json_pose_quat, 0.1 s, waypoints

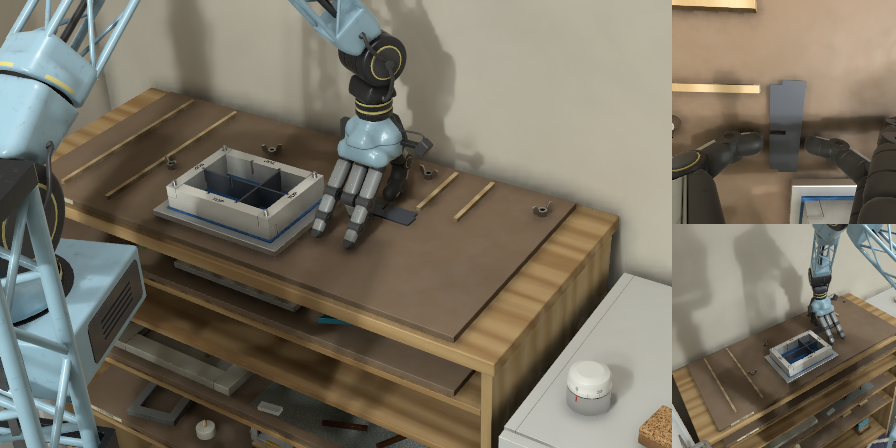R 687 -292 15, -2 1 -100, -93 37 2, 48, tips 0 -36 157, 30 123 158, 0 35 159, -30 125 157. Camera -851 -687 1010, 80 25 -54, 25 -97 -6
{"arm": {"position": [0.687, -0.292, 0.015], "rotation": [0.004, 0.563, -0.826, -0.008], "gripper": 0.048, "thumb": [0.000, -0.036, 0.157], "index": [0.030, 0.123, 0.158], "middle": [0.000, 0.035, 0.159], "ring": [-0.030, 0.125, 0.157]}}

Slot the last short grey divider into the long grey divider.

{"arm": {"position": [0.687, -0.292, 0.010], "rotation": [0.005, 0.567, -0.824, -0.009], "thumb": [0.000, -0.037, 0.158], "index": [0.030, 0.125, 0.157], "middle": [0.000, 0.034, 0.160]}}
